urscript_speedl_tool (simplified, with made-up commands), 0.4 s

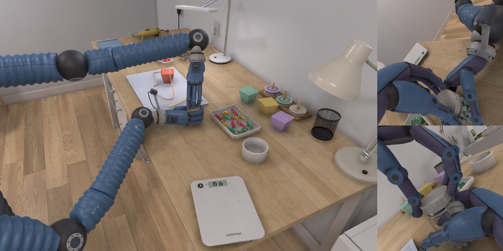R 22 640 979, 56 21 81, 82 0 -57, 39, tips 14 17 148, 22 75 140, 5 67 142, -11 78 138. L 15 583 945, 0 100 0, 6 0 100, 52, tips 14 -8 144, 23 -74 142, 6 -76 143, -11 -70 137. Camera 680, 0 60 80, 100 0 0

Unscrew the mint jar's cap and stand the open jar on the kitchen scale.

right: speedl(in_tool([0.000, 0.000, 0.000, 0.00, 0.00, 0.00]), a=5)
right: rq_move(201)
right: set_thumb([0.000, 0.000, 0.000])
right: set_index([0.000, 0.000, 0.000])
right: set_middle([0.000, 0.000, 0.000])
right: set_ring([0.000, 0.000, 0.000])
left: speedl(in_tool([0.002, -0.001, 0.000, 0.00, 0.01, -0.58]), a=5)
left: rq_move(174)
left: set_thumb([0.000, 0.000, 0.000])
left: set_index([0.000, 0.000, 0.000])
left: set_middle([0.000, 0.000, 0.000])
left: set_ring([0.000, 0.000, 0.000])
